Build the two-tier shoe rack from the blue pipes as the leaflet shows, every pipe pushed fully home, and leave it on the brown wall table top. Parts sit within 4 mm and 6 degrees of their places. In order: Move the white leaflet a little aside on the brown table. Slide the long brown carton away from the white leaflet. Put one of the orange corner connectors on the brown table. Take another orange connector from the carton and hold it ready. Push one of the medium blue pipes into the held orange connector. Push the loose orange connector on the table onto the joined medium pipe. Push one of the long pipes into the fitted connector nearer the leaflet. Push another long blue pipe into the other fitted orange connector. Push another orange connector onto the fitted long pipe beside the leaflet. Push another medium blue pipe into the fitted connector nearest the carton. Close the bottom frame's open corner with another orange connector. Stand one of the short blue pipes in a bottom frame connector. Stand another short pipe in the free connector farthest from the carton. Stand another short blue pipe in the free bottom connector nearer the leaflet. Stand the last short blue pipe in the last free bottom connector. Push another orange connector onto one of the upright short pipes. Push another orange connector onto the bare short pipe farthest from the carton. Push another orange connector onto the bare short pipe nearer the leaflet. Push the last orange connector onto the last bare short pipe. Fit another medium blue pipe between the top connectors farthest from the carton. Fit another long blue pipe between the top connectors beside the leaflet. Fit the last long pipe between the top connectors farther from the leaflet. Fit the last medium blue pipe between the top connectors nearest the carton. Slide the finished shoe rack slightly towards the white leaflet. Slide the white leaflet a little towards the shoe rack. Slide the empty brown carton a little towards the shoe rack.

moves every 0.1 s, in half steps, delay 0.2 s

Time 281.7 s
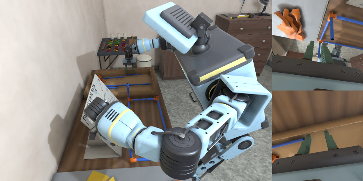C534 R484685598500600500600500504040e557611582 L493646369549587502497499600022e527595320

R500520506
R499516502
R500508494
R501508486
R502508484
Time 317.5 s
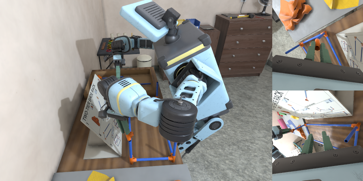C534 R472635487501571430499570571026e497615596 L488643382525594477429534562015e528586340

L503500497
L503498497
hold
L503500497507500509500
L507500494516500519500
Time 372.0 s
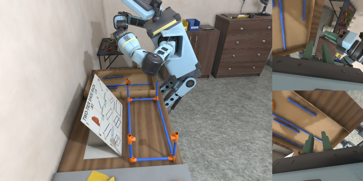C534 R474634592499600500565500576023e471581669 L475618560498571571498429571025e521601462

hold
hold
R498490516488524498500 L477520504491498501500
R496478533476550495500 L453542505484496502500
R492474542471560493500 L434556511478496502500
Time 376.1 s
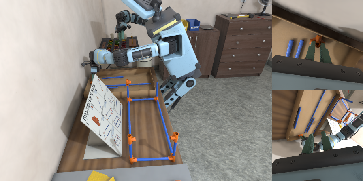C534 R469620619502571429566446448023e497597727 L408680568478597495481500598015e475612518

R489560461501512487500 L574448535529510492500
R494548466500508494500 L587450540535512492500
R498536471501504498500 L591452542537512493500
R502518484 L591450542537512493500
L593450542538512491500
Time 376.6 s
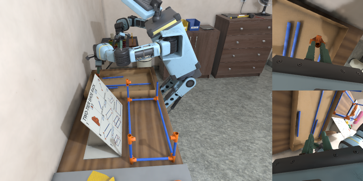C534 R466635609502571429554440441023e491601721 L423667575482597517487481597015e479608505

R500500500 L592448544537512493500
L590448544539510494500
L591448542539510494500e531512458
L589448541536510495500e530512462
L576454536531510497500e523512473
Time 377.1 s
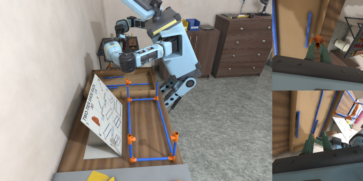C534 R466638607502571429553439441023e489601719 L450651588492584553494446584015e489612488

L556466526525508497500
L529482513513504499500
L509494505
hold
hold
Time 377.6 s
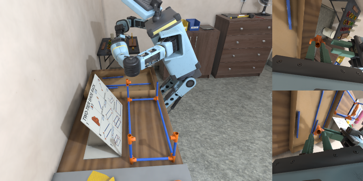C534 R466638607502571429553440441023e489601719 L466642594498571570498430571015e493614484

R505510487499500502500
R508518475499500504500
R506520474
R503516480
R501514486
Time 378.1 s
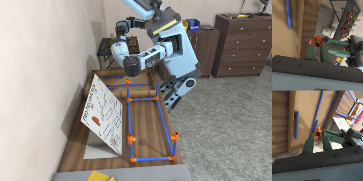C534 R467641603501570429554440441023e487602717 L466642594498571570498430571015e493614484

R501512487
R501508492500502500500
hold
hold
hold
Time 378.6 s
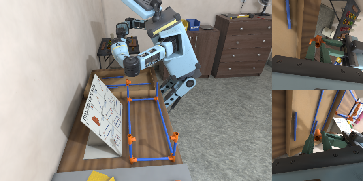C534 R468643600500570429554440441023e485603715 L466642594498571570498430571015e493614484

R500500500500500500477
hold
hold
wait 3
L500502500502500501511
hold
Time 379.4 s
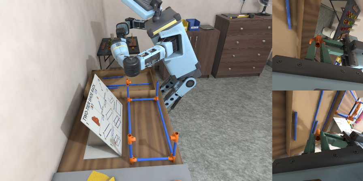C534 R468643600500570429554440441015e485603715 L466642594498571570498430571015e493614484

hold
hold
R499498504 L500492494
R499492508 L501478481
R501492509 L503470471
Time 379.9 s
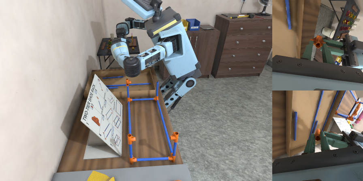C534 R468643600500570429554440441015e486603715 L466642594498571571498429571026e494614483

R500496504 L504468467
L501476475
R500500500 L500490489
hold
hold
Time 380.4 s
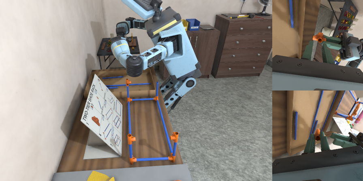C534 R468642601500570429554440441015e486603716 L466635587498571571498429571026e497611479

hold
B499502500
B497505500
B495509500
B493513500
L501498498 B491517500
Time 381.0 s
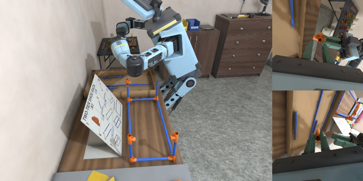C534 R468642600500570429554440441015e488603714 L467635586498571571498429571026e499611477

B489520500
B487523500
B485525500
B484528499
B483530499
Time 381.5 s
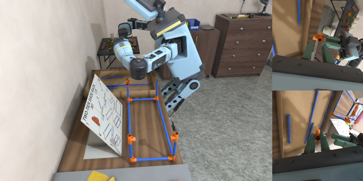C534 R475642590500570429554440441015e494603703 L473635576498571571498429571026e505611466

B482533500
B480534500
L501500498 B479536500
B479537500
B479538500
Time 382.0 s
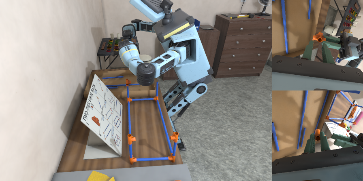C534 R485642572500570429554440441015e506603685 L484635558498571571498429571026e516611448

B479538499
B479538499
B479537500
B479537500
B480536500
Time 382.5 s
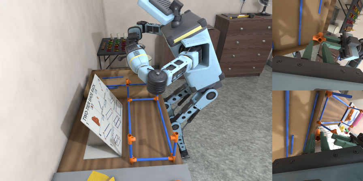C534 R496642554500570429554440441015e516603668 L495635540498571571499429571026e526611431

B480534499
B481532499
B483531500
B484528500
B486525500
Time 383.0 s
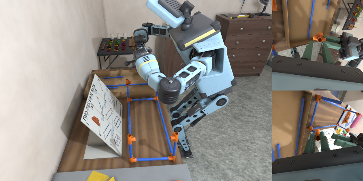C534 R509642533500570429554440441015e529603646 L507635519498571571499429571026e539611409

B487523500
B489520500
B491516500
B493513500
B495509500
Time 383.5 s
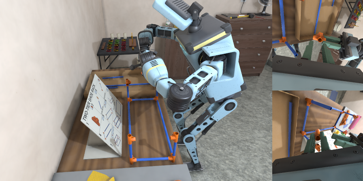C534 R517642520500570429554440441015e536603634 L515635506498571571499429570026e546611397

B497505500
hold
hold
hold
hold
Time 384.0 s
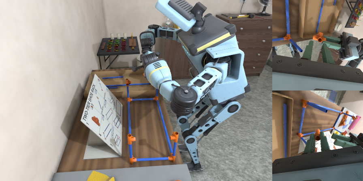C534 R519642517500570429554440441015e538603631 L517635503498571571499429571026e548611394

hold
R511486500520488499500 L506486479
R523472500538476495500 L513472456
R528464500546472492500 L519460434
R530466501547470490500 L523454425
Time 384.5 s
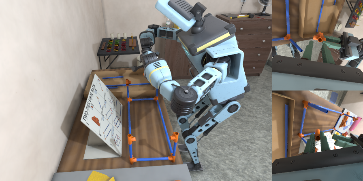C534 R520640518504577436557446438015e534598626 L518633500498571571499429571026e551610391

R529472503545468489500 L523450423
R526484504541468488500 L524452428
R516510504527480491500 L519462439
R506530502 L514472454
R501524503 L507484477
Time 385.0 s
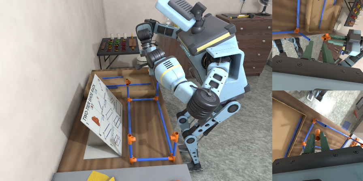C534 R527633518524593473570464438015e527587610 L523621482498571571499429571026e564606381

R499508502500500500500
hold
hold
hold
hold
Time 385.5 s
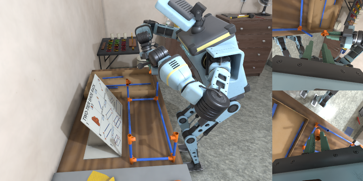C534 R528638518526594478571466438015e526588607 L525618475498571571499429571026e570605378

L499500502e500494500
Le500494500
hold
hold
R515508482e495490485
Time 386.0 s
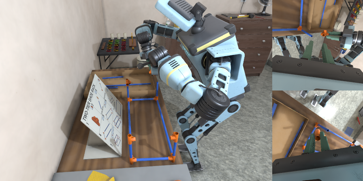C534 R528638518526594478571466438015e526588607 L525618476498571571499429571026e569604378

R533516465e494494472
R537516459
R533516464501500498500 L500500500
R521510480
R507504494500500500500
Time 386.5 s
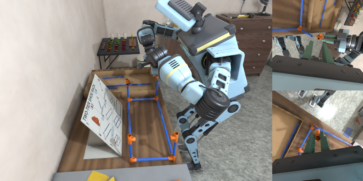C534 R534641511526594478571466438015e524588602 L525618476498571571499429571026e570604378

hold
hold
R493502491
R486504482
R485506479
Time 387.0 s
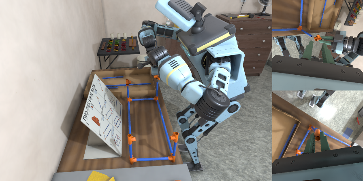C534 R535642509526594478571466438015e523588598 L525618476498571571499429571026e569604378

R486506482
R492506488
R498506495
R501506498
R503506499
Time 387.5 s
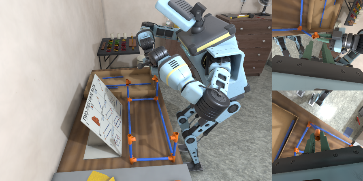C534 R532643505527594478571466438015e522589594 L525618476498571571499429571026e569604378

R503506499
R503506499
R503504497
hold
R501500498
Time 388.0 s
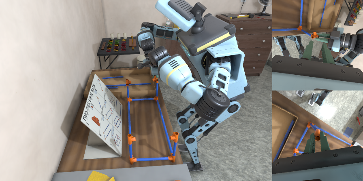C534 R533645505527594478571466438015e522590594 L525618476498571571499429571026e569604378

R503500497501500503500
R506500496509500510500
R507500494518500520500
R507502494521500523500
R507502494521500523500
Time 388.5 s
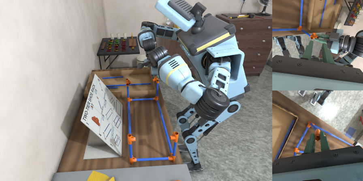C534 R534645504519597485573476436015e522585589 L525618476498571571499429571026e569604378

R507502494519500522500
R506502496517500522500
R503502497510500513500
R501504498
hold
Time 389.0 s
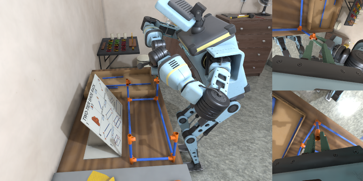C534 R535645502501600500575500434015e524577579 L525618476498571571499429571026e569604378

hold
hold
hold
R500504500
R500508500
R500510500
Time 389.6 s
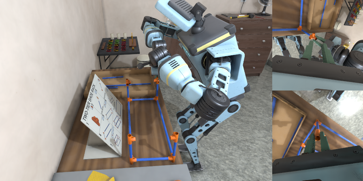C534 R535646502500600501575500434015e524577577 L525618476498571571499429571026e569604378

R500508500
R500506500
R500506500
hold
hold
R500504500
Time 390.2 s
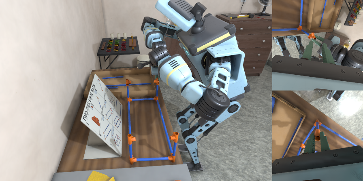C534 R535647502500600501575500434015e524578577 L525618476498571571499429571026e569604378

R500500500500500500510
R500500500500500500508
hold
hold
R500496500
R497478503500498500500
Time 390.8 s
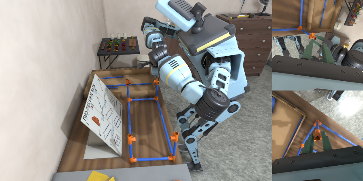C534 R536648502500600501575500434023e524578577 L525618476498571571499429571026e569604378

R490462509500494500496
R471478530500476504500e503488536
R449504553500458506500e500506556
R433520568500448506500
R429528573502444507500
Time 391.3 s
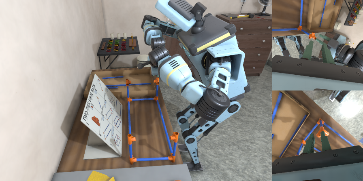C534 R529643509498600500586502449019e524576585 L525617476498571571499429570026e570604378

R429528573503444510500
R429528573503444510500
R426528574505442510500
R426528574505442510500e517518562
R429528573507442509500
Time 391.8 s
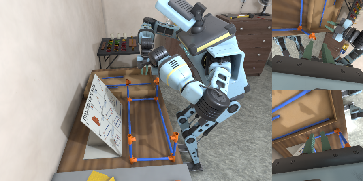C534 R509651529490600499600510500019e526585605 L525618476498571571499429571026e570604378

R429528573507444509500
R427528572507444509500
R428528575509442510500
R428528575510442513500
R428528575511444511500e519514535
